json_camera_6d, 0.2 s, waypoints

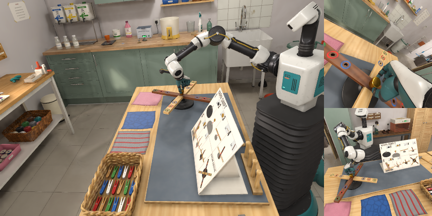R 132 -117 1438, 12 85 52, 43 -52 74, 14, tips 13 26 124, 15 67 125, 7 43 71, -9 40 63, -21 39 56. Base. Camera 770, -10 -85 -51
{"arm": {"position": [0.132, -0.117, 1.438], "rotation": [-0.894, -0.139, 0.426, 0.432, -0.516, 0.739], "gripper": 0.014, "thumb": [0.013, 0.026, 0.124], "index": [0.015, 0.067, 0.125], "middle": [0.007, 0.043, 0.071], "ring": [-0.009, 0.040, 0.063], "little": [-0.021, 0.039, 0.056]}, "base": [0.000, 0.000, 0.000]}

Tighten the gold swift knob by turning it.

{"arm": {"position": [0.132, -0.118, 1.439], "rotation": [-0.542, -0.379, 0.750, 0.832, -0.368, 0.415], "gripper": 0.000, "thumb": [0.018, 0.046, 0.118], "index": [0.017, 0.050, 0.119], "middle": [0.007, 0.043, 0.069], "ring": [-0.009, 0.040, 0.061], "little": [-0.020, 0.040, 0.055]}, "base": [0.000, 0.000, 0.000]}
